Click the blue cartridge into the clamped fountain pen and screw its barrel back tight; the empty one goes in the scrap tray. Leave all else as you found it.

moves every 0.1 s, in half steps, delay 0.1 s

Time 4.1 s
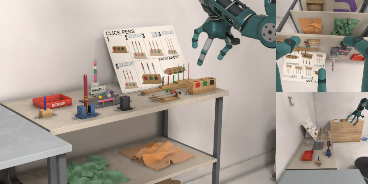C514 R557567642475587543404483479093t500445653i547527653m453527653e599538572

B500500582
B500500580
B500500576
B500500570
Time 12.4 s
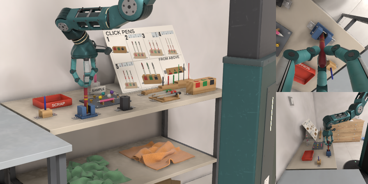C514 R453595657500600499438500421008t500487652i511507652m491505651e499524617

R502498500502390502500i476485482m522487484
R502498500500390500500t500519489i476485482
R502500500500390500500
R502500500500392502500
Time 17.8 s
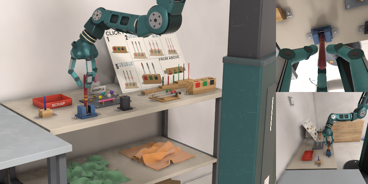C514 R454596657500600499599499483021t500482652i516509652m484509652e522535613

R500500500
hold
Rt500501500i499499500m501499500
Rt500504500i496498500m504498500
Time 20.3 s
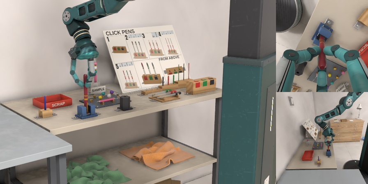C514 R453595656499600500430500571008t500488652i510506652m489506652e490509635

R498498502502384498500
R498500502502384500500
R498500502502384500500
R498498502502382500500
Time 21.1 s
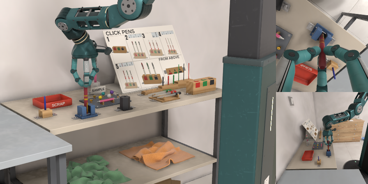C514 R453595657500600499434499425008t500488652i511506652m489506652e500525617

R498500500502384502500
R500500500502384502500i483489489m517489489
R500500500502386502500
R500500500500388502500
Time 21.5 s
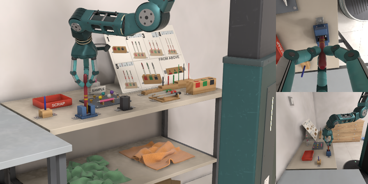C514 R453595657501600499510499400008t500488652i511506652m489506652e514533610

R500500500502412500500
R500500502502454502500
Ri483489489m517489489
R498500500500500500500t500510495i489492493m512492493
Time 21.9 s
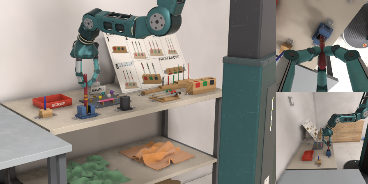C514 R453595657500600500564500423008t500488652i511506652m489506652e521535609

Ri489492493m512492493
Ri489492493m512492493
R500500500t500505498i494496497m506496497
Rt500499500i499500500m501500500
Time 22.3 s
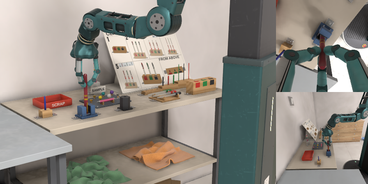C514 R453595657500600500564500423008t500488652i511506652m489506652e521535609

Ri501500500m499500500
Rt500499500i501501500m499501500
R500500500500522500500t500498499i501501499m498501499
R500502500498564500500t500497499i502501499m498501499
R500502500498598500500t500497500i502501500m497501500
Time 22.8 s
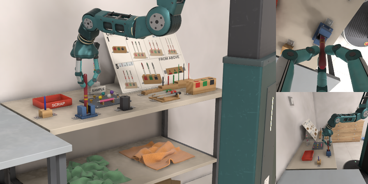C514 R453595657500600500556500417014t500485652i513508652m487508652e521535609

R500500500500612500500
R498498500502616498500t500498501i502501501
R498500500502616498500
R498500502500616498500
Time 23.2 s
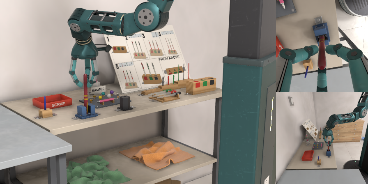C514 R453595657500600500480500402019t500483652i515509652m485509652e512532611

R500500500500616500500t500499500
R500498500500616500500
R500500500498616498500
R500498502498616498500
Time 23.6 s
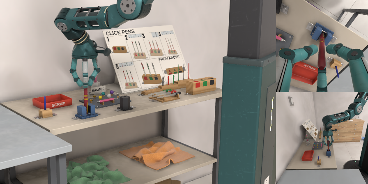C514 R453595657499600501415500447020t500481652i516509653m485509652e498523618

R502498502498616500500
R502500500498616500500
R500500500498616500500
R500498502500616500500
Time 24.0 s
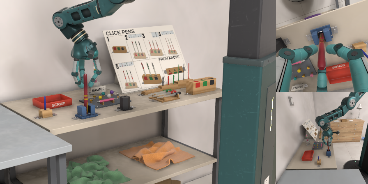C514 R453596657500600500403500526020t500481652i516509653m485509652e488512628

R500498502500616500500
R502500500500616502500
R502500500500616502500
R502502500500614502500
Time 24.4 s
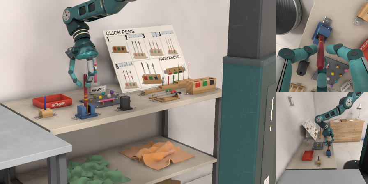C514 R453595657501600501453500588020t500481652i516509653m485509652e491511635

R500500502500614502500
R500502500500616502500
R502502500500616502500
R502502500500616502500
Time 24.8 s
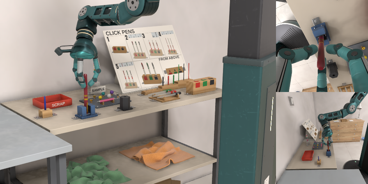C514 R453595657501600500532499595020t500481652i516509653m485509652e504522631

R502500500500616502500
R500500498500616500500
R500500498502616500500
R500502500502614500500
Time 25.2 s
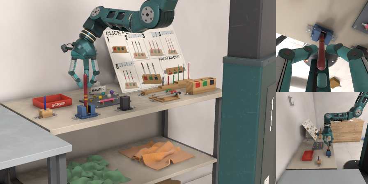C514 R453595657501600499591499541020t500481652i516509653m485509652e516531621

R500502500502612500500
R500500500502594502500
R498498500504554502500
hold
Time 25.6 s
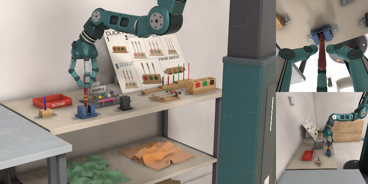C514 R453595657500600499596500471020t500481652i516509653m485509652e522535612

hold
hold
R502502500t500504500i496498500m504498500
hold
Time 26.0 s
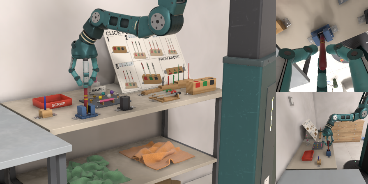C514 R453595657500600500595500469020t500481652i516509653m485509652e523535611

Rt500504500i495497500m505497500
Rt500504500i495497500m501500500
R500500500t500504500i495497499
R500500500500494500500t500502500i500500499
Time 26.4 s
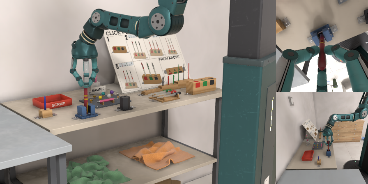C514 R453595657500600500595500469012t500486653i512507653m487507653e523535611

R500500498498460498500t500505497i492495495m510494495
R502500498498420498500t500509495i486492492m516491492
R502500500500396500500i487493493m513492493
R500500502500388502500t500510495i486492492m513493493
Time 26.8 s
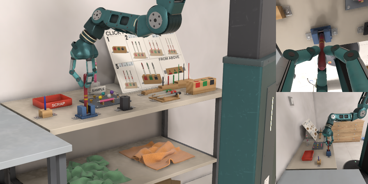C514 R454596657501600500600499505009t500487652i511506653m489506652e521534614

R500500502500384500500t500512494i484491490m515492491
R500498502498384500500t500513493i482490489m517490490
R500498502498384500500t500514492i481489487m518489488
R500500502498384500500
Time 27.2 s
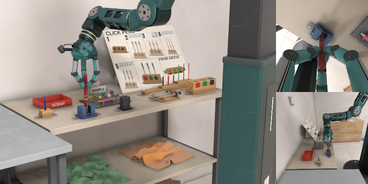C514 R453595657500600500565500576008t500487652i510506652m489506652e514529623

R500498500500384500500t500514492i481489488
R500498500500384498500
R500498500500384498500
R500498500500386498500
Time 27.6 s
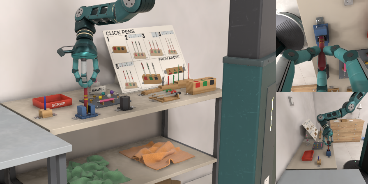C514 R453595657500600500489500599008t500488652i510506652m490506652e501519632

R500498500500386500500
R500498500500384500500
R500498500500384500500
R500498500500384498500
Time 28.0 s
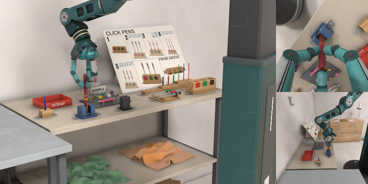C514 R453595657499600500420500560008t500488652i510506652m490506652e490510634

R500500500502384498500
R500500500502384500500
R500498500500386500500
R500498500500386500500
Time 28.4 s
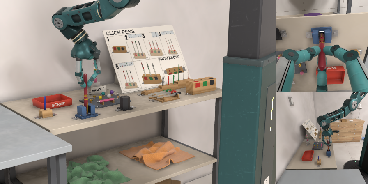C514 R453595657500600500402499483008t500488652i510506652m490506652e490515625

R500500500502384500500
R500500500502384500500
R500500500502384500500
R500500500500384500500
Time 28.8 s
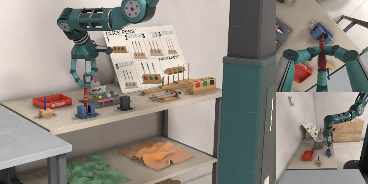C514 R453595657500600500445500416008t500488652i510506652m490506652e501526616

R500500500500386500500
R500500500500386500500
R500500500500386502500
R500500500500388502500
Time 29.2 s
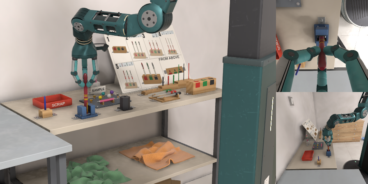C514 R453595656501600499523499403008t500488652i510506652m490506652e514533610

R500498502502420502500i481488487m517490489
R500498502502464502500i481488487
Ri481488488
Ri482488488
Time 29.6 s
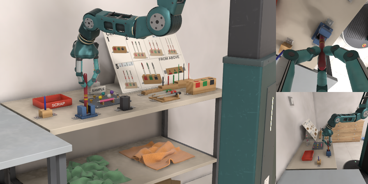C514 R453595657500600500564500423008t500488652i510506652m489506652e521535609

Rt500513493i483489489m516490490
R500500500500500500500t500506497i492495495m507496496
Rt500499500i500500501m499500500
Ri501501500
R500500500t500498500i501501500m499501500
R500500500500530500500t500498500i501501499m499501500
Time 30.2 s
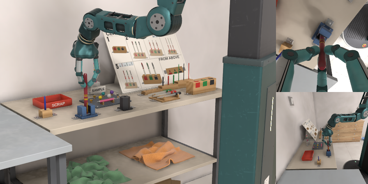C514 R453595657500600500564500423012t500486652i512507653m488507653e521535609

R500502500500574500500t500497499i503502499m497502499
R500502500500604500500t500498500
R500500500500612500500i503502500
R498500500500616498500t500499501
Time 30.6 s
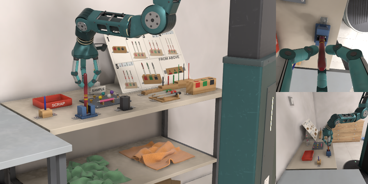C514 R454595657500600500517500401018t500483652i515509652m485509652e517534610

R498500500500616498500t500499501m499501501
R498500500500616498500
R500500500500616500500t500499500
R500498500500616500500
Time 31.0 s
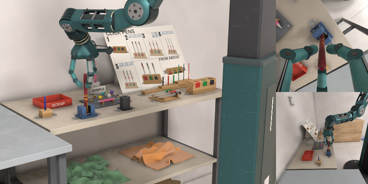C514 R453595657500600500440500420020t500482653i516509652m484509653e504527614

R500498500498616498500
R500500502498616498500
R500500502498616500500
R502500500500616500500
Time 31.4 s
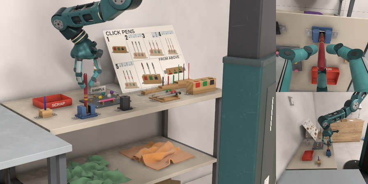C514 R453595657500600500401500490021t500481652i516509652m484509653e491517624

R502498500500614500500
R502498502500614500500
R500498502498616502500
R500500502498616502500
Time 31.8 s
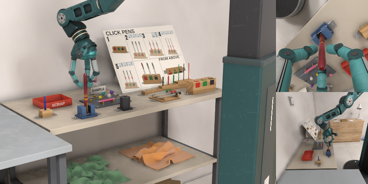C514 R453595657501600501424500565021t500481652i516509652m484509653e488509633

R502502500500616502500
R502502500500616500500
R502502500500616500500
R500500500500616502500
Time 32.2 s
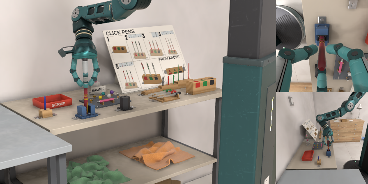C514 R453595657501600500496500600021t500481652i516509652m484509653e499517633

R500500498500616502500
R502500500502614502500
R502502500502614500500
R502502498500616500500
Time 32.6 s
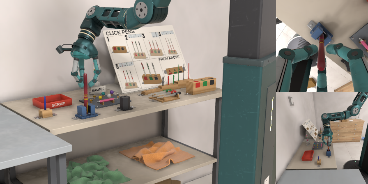C514 R453595657501600500570499571021t500481652i516509652m484509653e511527626

R500500498502616502500
R500500500502614502500
R500502500502612500500
R498500500502588500500
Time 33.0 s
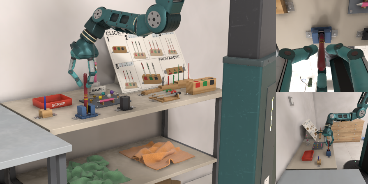C514 R454595657500600499600500498021t500481652i516509652m484509653e521534615

R498500500502544502500
R500500500502512500500
hold
hold
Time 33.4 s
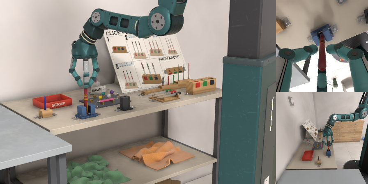C514 R453595657500600500595500469021t500481652i516509652m484509653e523535611

hold
Rt500505500i496498500m505497500
hold
Rt500505500i496497500m505497500
Rt500505500i495497500m505497500
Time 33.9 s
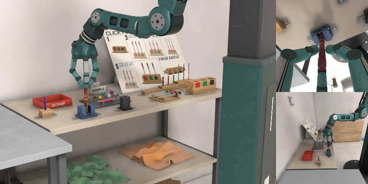C514 R453595657500600500595500469015t500485652i514508653m487508653e523535611

Rt500501500m501499499
R500500500500494500500t500503499i496498498m505497497
R502500500500460500500t500508495i489494493m513493492
R500500500500422500500t500511494i487492491m515491491
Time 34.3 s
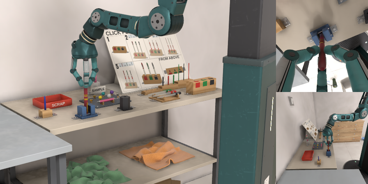C514 R453595657500600500595500470011t500486653i512507653m488507653e523535611

R500500500500396500500t500512494i486492491m515491491
R500500502498386500500t500513493i485491490m516491490
R500500502498384500500t500514493i483490489m518490489
R500498502500384500500t500515492m518489488
